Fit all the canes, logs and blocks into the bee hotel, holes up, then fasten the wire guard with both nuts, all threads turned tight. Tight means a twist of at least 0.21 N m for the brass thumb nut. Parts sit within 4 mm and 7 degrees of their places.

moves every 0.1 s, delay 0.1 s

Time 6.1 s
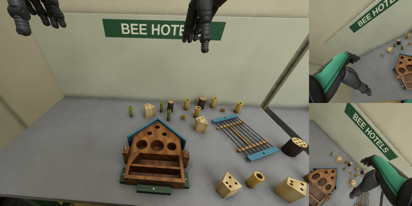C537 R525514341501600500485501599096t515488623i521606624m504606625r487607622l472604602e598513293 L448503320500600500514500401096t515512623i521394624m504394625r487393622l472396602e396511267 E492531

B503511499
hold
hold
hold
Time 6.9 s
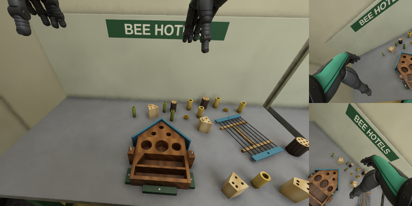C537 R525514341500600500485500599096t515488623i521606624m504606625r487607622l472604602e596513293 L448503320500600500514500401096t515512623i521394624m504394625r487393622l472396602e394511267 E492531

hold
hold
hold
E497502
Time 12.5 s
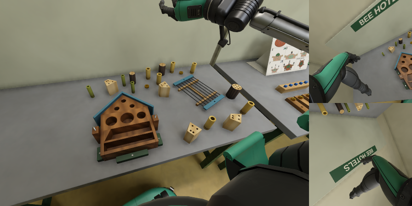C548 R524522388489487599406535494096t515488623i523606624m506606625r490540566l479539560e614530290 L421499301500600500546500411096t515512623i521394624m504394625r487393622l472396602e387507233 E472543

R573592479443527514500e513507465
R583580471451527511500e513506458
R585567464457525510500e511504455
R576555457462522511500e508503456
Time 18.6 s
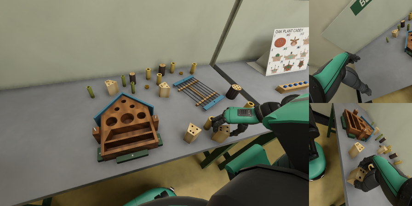C548 R573607315500600500409500541041t515520624i524576625m506577625r490540565l478539559e618526234 L384525275500600500531500405096t515512623i521394624m504394625r487393622l472396602e381525182 E472543

Rt500505499i499497500m500497500r500501500
Rt501512498i499493499m500494499r500501498l500501498
Rt502517497i499491499m500492498r500500497l501500497
Rr500500497l501500497
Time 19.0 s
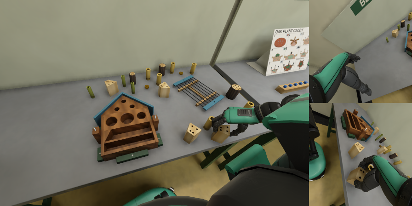C548 R573607315500600500409500541040t515521624i523576625m506576625r490541564l479540557e618526234 L384525275500600500531500405096t515512623i521394624m504394625r487393622l472396602e381525182 E472543

Rt501517497i500491499m500491498r500500497l501500498
Rt501517496l500500498
Rr500500497l500500498
Rl500500498
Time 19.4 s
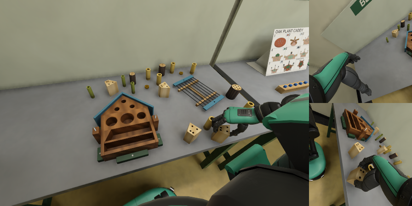C548 R573607315500600500409500541039t515521624i524575625m507576625r490540560l479540554e618526234 L384525275500600500531500405096t515512623i521394624m504394625r487393622l472396602e381525182 E472543

Rr500501497l500501498
hold
hold
R500492500r500501499l500501499
R500482500
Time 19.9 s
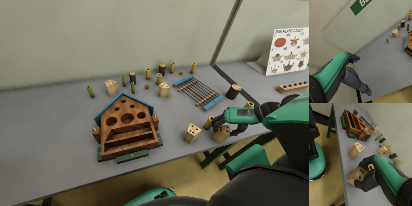C548 R573607315500600500409500541039t515521624i524575625m507576625r490541557l479540552e618526234 L384525275500600500531500405096t515512623i521394624m504394625r487393622l472396602e381525182 E472543

R500465499
R499453499m499491498r499501499l500501499
R499456500499499500500
R498467501499498500500e497480500
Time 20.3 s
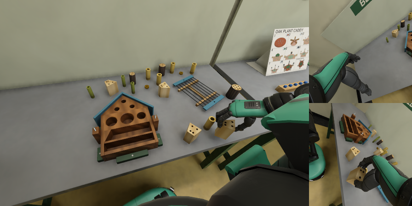C548 R573594315500600501409500541039t515521624i524576625m507576625r490542557l478542551e616523230 L384525275500600500531500405096t515512623i521394624m504394625r487393622l472396602e381525182 E472543

R498474502e499490501
R497475501500498500500e501528497
R497474501500497501500e503543498
R487476505499490500500e509527518
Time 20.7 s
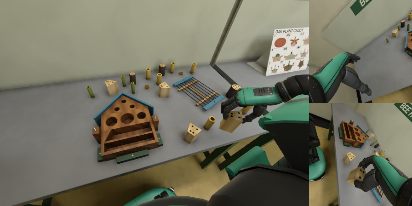C548 R573582315501600500408500539039t515521624i524576625m506576625r490543556l478542551e616524228 L384525275500600500531500405096t515512623i521394624m504394625r487393622l472396602e381525182 E472543

R472478512499479500500
R461484517498471500500
R459492518498469500500
R460497517498469500500
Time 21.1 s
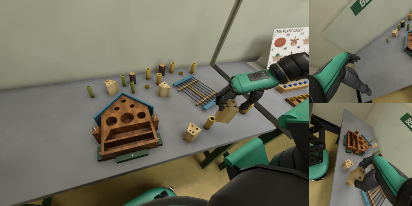C548 R563573319500600499401501515039t515521624i524575625m506576625r490543556l478542551e620530244 L384524275500600500531500405096t515512623i521394624m504394625r487393622l472396602e381525183 E472543

R461499515499469501500
R463499512499469501500
R463500510499470501500
R463500508498470501500
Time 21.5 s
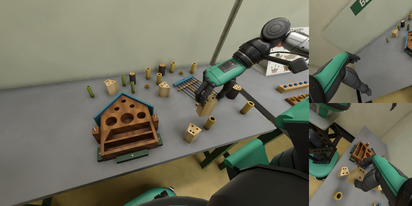C548 R548572325501600497404500471039t515521624i524575625m506576625r490543556l478542551e620530272 L384524275500600500531500405096t515512623i521394624m504394625r487393622l472396602e381525182 E472543

R464500506498470501500
R464499503499469501500
R464499501499469502500
R463499498499470502500
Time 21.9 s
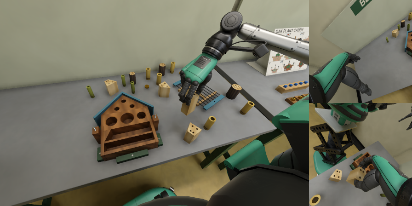C548 R533572327502600495426498433039t515521624i524575625m506576625r490543556l478542551e611530296 L384524275500600500531500405096t515512623i521394624m504394625r487393622l472396602e381525182 E472543

R463500497498470501500e460499544
R463500495498469501500
R462499493498469502500
R461500491498470503500
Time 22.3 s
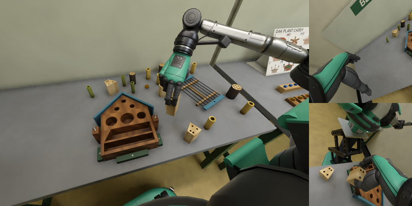C548 R518572326502600493461494408039t515521624i524575625m506576625r490543556l478542551e594531314 L384524275500600500531500405096t515512623i521394624m504394625r487393622l472396602e381525182 E472543

R460500490499470503500e449499528
R461507491499470502500e446500524
R464516491498471502500e447504519
R475528494498477502500e462510511
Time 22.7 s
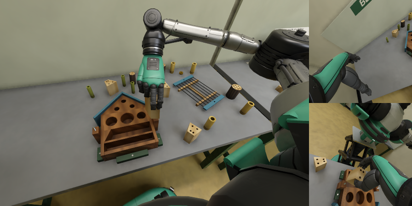C548 R502573323502600491504491400039t515521624i524575625m506576625r490543556l478542551e574531326 L384524275500600500531500405096t515512623i521394624m504394625r487393622l472396602e381525182 E472543

R489534497499485502500
R499530500500493501500t502517496i499491498r500501500
R502520500
R501509500
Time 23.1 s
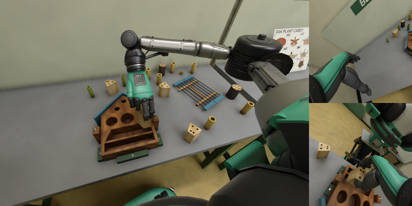C548 R496586321503599490527489404039t515521624i524575625m506576625r490543556l478542551e563536329 L384525275500600500531500405096t515512623i521394624m504394625r487393622l472396602e381525182 E472543

R500504500
R499502500
hold
hold
